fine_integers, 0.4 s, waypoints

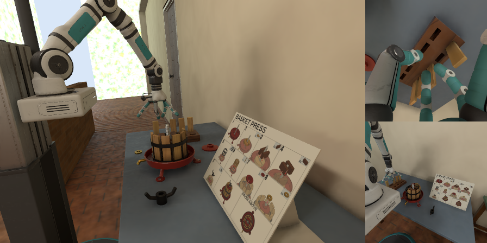R 470 317 181, 0 -1 -100, 35 94 -1, 28, tips 0 -22 146, 113 -36 129, 13 18 147, -13 18 147, -111 -36 131. Base. Camera 355 -943 470, 19 95 -26, 97 -21 -7
46975,31692,18076,5628,30869,-165,2782,0,-2219,14636,11256,-3639,12913,1286,1763,14651,-1263,1767,14652,-11120,-3637,13068,0,0,0

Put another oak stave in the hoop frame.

44899,39503,15686,598,31441,-85,2812,0,-2271,14626,11321,-3652,12886,1242,1706,14659,-1263,1780,14649,-11288,-3701,12898,12,-11,0
